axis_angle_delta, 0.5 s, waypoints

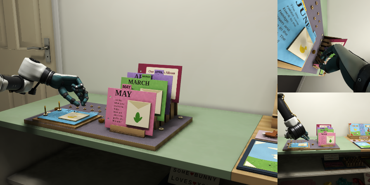R 251 -528 105, -38 -70 -61, 88 -48 1, 14, tips 15 32 124, 24 61 125, 6 61 125, -10 40 66, -22 39 60. Base. Camera -801 -975 400, 95 20 -23, 20 -98 -1

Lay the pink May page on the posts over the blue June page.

position: -1.6 -8.6 1.2; rotation: -0.61 0.68 0.41 32.7; gripper: 1.4; thumb: 0.0 0.0 0.0; index: 0.0 0.0 0.0; middle: 0.0 0.0 0.1; ring: 0.0 0.1 0.0; little: 0.1 0.0 0.0
base: 0.0 0.0 0.0
